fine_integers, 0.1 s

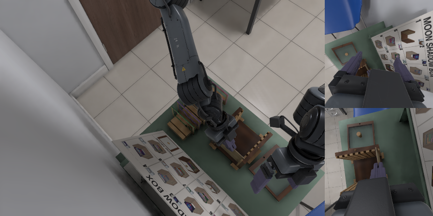R 422 212 126, -1 52 -85, 100 1 -1, 2. L 476 362 351, 44 12 -89, 78 -55 31, 94. Base. Camera 668 272 1039, -18 -33 -93, -73 68 -10
42176,21211,12552,-19026,-19125,-5325,196,47633,36229,35072,25821,14299,6908,9400,0,0,0

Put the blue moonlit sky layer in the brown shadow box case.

42173,21211,11051,-19055,-19117,-5357,31,47659,36201,35077,25816,14293,6907,9400,0,9,2
